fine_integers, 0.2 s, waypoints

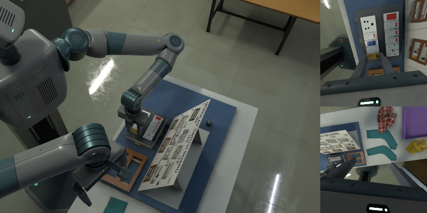R 595 -78 1279, 0 0 -100, 0 -100 0, 128. L 367 259 873, 0 0 -100, 96 28 0, 44. Base. Camera 892 -219 2133, -35 44 -83, 76 65 3
59469,-7768,127880,31397,-6,-36,12800,36666,25866,87261,-18886,-25073,-64,4375,0,0,0

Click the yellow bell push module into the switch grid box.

59456,-7774,127887,31390,-6,-17,12800,36678,25875,86272,-18883,-25076,-72,3175,9,-5,-4
